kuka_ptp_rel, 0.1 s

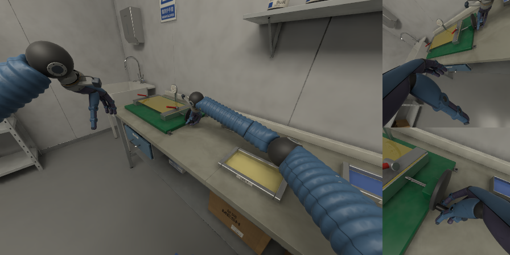R joints 88 15 -68 65 -131 80 -77, 1012 14 47, 14 50 -86, 68 -68 -28, 1, tips 15 28 144, 25 58 144, 6 30 66, -10 38 127. L joints 87 62 -47 121 70 -98 49, 653 343 253, 0 0 -100, -100 0 0, 116, tips 15 27 139, 23 -111 142, 6 -111 142, -10 -112 137. Torso joints 224. Camera 162 3 489, 87 -1 -49, -1 -100 0

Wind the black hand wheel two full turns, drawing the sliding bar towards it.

R: PTP_REL {A1 -0.09, A2 -0.09, A3 -0.06, A4 -1.45, A5 0.18, A6 -0.87, A7 -0.95}
R: GRIP(0.0)
R: SET_thumb({thumb_x 0.7, thumb_y 4.6, thumb_z -0.9})
R: SET_ring({ring_x 0.8, ring_y -2.4, ring_z -1.4})
